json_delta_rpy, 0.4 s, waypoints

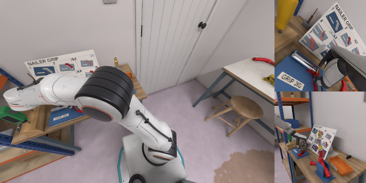R 485 478 52, 3 -19 -98, 100 5 2, 24, tips 21 33 177, 22 96 178, 9 61 105, -14 57 94, -30 56 84. Base. Camera 13 136 615, 59 -18 -78, -29 -96 0

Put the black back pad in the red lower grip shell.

{"arm": {"position": {"x": 33.2, "y": -45.0, "z": 35.6}, "rotation": {"roll": 1.4, "pitch": 0.5, "yaw": 10.4}, "grip": 0.01, "thumb": {"thumb_x": 0.3, "thumb_y": 12.7, "thumb_z": -2.1}, "index": {"index_x": 0.7, "index_y": -9.1, "index_z": -2.2}, "middle": {"middle_x": 0.1, "middle_y": 0.0, "middle_z": -3.2}, "ring": {"ring_x": 0.1, "ring_y": 0.4, "ring_z": -2.8}, "little": {"little_x": 0.5, "little_y": 0.5, "little_z": -2.5}}, "base": {"forward": 0.0, "left": -0.1, "turn_left": 0.0}}
